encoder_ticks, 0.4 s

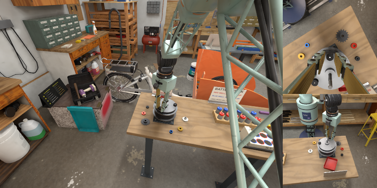R joints -28 36 104 0 40 -123, 699 349 146, 0 0 -100, 49 87 0, 35. Torso joints 148. Base. Camera 61 241 732, 74 29 -60, 36 -93 0
1734,2457,3233,2047,2501,651,35,148,0,0,2048

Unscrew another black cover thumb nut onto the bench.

1734,2457,3233,2047,2501,1076,35,148,0,0,2048
